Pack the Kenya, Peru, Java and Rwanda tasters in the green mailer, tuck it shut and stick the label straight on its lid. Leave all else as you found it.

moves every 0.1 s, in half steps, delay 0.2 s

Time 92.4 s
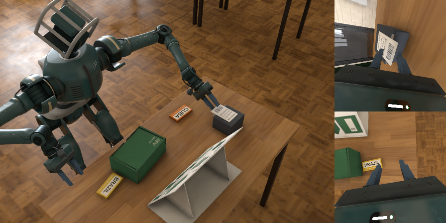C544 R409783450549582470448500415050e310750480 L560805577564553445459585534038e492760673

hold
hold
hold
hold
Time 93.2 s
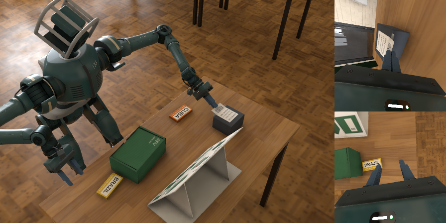C544 R409783450549582470448500415050e310750480 L561805578565553445459585534001e492760674

L500504502
L500498502
L500494502
L498494501
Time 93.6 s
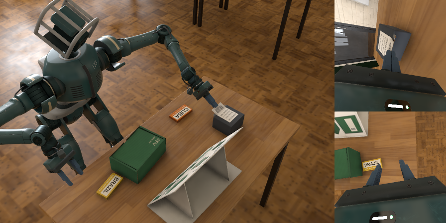C544 R409783450549582470448500415050e310750480 L561804577565552445460585533001e491760674

hold
L497498503
hold
hold
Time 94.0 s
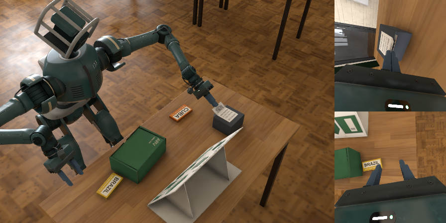C544 R409783450549582470448500415050e310750480 L561803577565553445459585534000e491760674

hold
L503486495
L508472494
L511462490
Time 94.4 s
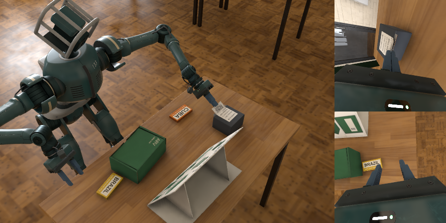C544 R409783450549582470448500415050e310750480 L561802578565553445459585534000e491760674

L513464489
L512462491500500498500
Re500502500 L512460493e504484493
L508460494
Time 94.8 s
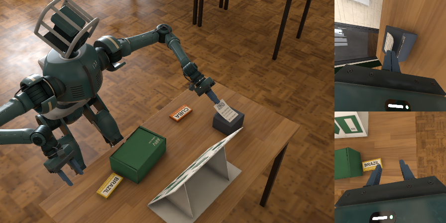C544 R409783450549582470448500415050e310750480 L562796576564553445459585534000e492758673

L505460495
L502462499
L502462500
L500476500
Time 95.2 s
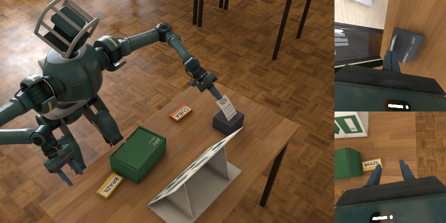C544 R409783450549582470448500415050e310750480 L564787575565553445460585534000e493756671

L500492500
hold
hold
L476498486501498502500
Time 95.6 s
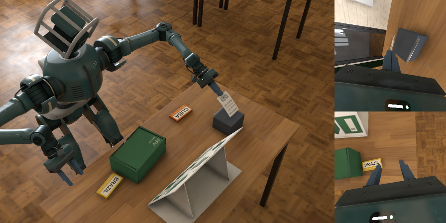C544 R409783450549582470448500415050e310750480 L564782575565553445460585534000e493755671

L450494470505498505500
L428490455505498503500
L418492448505496503500
L410494444e517480463
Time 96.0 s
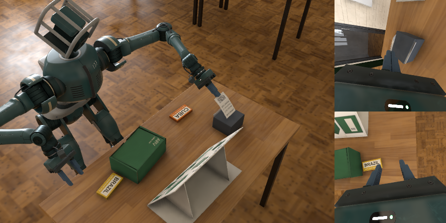C544 R409783450549582470448500415050e310750480 L559781572564555447458583535000e494754670

L409494442503498503500e520480457
L411494442503498503500e523482446
L409496442503498505500e523478436
L409496442501496502500e521474427
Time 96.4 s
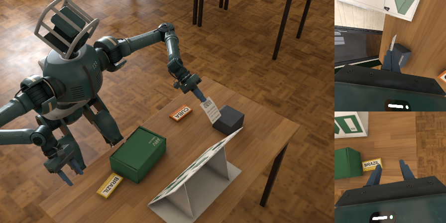C544 R409783450549582470448500415050e310751480 L540779560564558450456582537000e497751663

L409496440
L409498442502498500500
L409498442501498502500
L409496440
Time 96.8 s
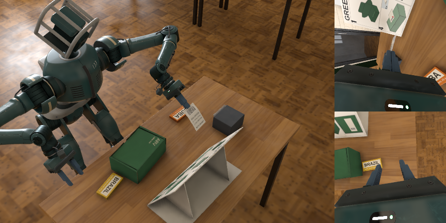C544 R409783450549582470448500415050e310750480 L522779549565559452453581537000e502746647

L411498440500498500500e494476392
L411500440e485474390
L411500440500498500500e476476390
L411500440498496500500
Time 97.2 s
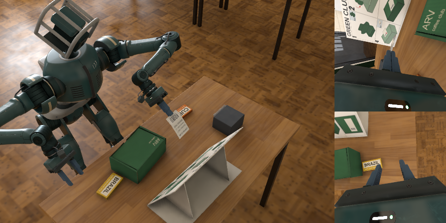C544 R409783450549582470448500415050e310750480 L500778535565560453452580536000e502741625

L411502440499496498500
L415506441499498498500
L419506442497498497500
L428506448495496495500
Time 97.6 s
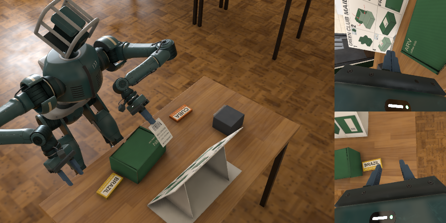C544 R409783450549582470448500415050e310750480 L480778522566559455452580535000e495738601

L438506457495496495500e442488429
L452508466495498495500e446476449
L465506473495498495500e458484461
L481504485497498497500
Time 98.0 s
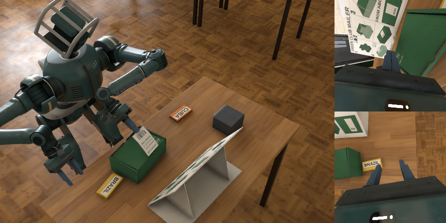C544 R409783450549582470448500415050e310750480 L464780511569556455453583531000e484737582

L493502494
hold
hold
L500512502
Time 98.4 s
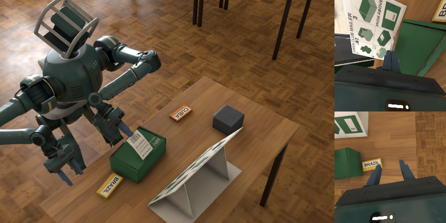C544 R409783450549582470448500415050e310750480 L459781507571553455455585528000e478735577

L497526503500498500500e491496494
L495534503e484490490
L493532503e486498489
L492530506
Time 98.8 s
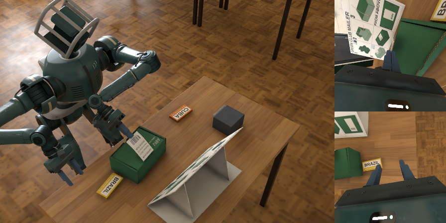C544 R409783450549582470448500415050e310750480 L459784507572553455455585528000e477735576

L490532508
L488530507
L488530507
L490532508
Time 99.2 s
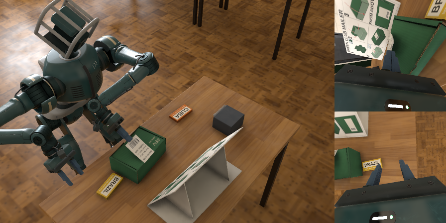C544 R409783450549582470448500415050e310750480 L457791509572553455455585528000e475736574

L490532506
L490528506
L493522504500500500514
L495514503
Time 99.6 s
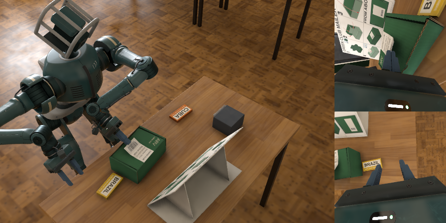C544 R409783450549582470448500415050e310750480 L454798510572553455455585528000e474740572

hold
hold
L500498500
L500494500
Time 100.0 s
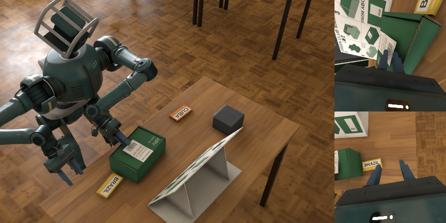C544 R409783450549582470448500415050e310750480 L454801510572553455455585528014e473742571

L500490500
L500492500
L498496501
L490494506
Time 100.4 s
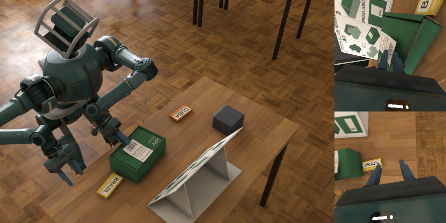C544 R409783450549582470448500415050e310750480 L454799510572553455455585528014e474741571

L483490510
L481486512e487486495
L481488510e483482494
L488494506e490486498
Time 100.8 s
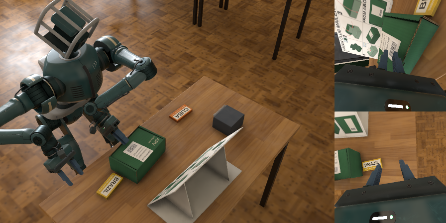C544 R409783450549582470448500415050e310750480 L452798512572553455455585528014e473740571

hold
hold
hold
L505502497506500508486
L512504494510500517500
